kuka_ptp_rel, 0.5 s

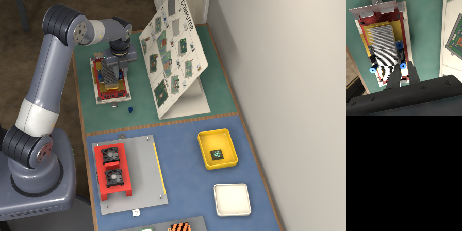R joints -49 44 81 0 55 -49, 381 369 878, 0 0 -100, 99 14 0, 20. Torso joints 484. Base. Camera 236 -845 2269, 17 57 -80, 98 -21 6

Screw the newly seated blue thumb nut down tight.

PTP_REL {A1 0.07, A2 0.44, A3 -0.86, A4 -0.06, A5 0.62, A6 -40.21}
GRIP(10.8)
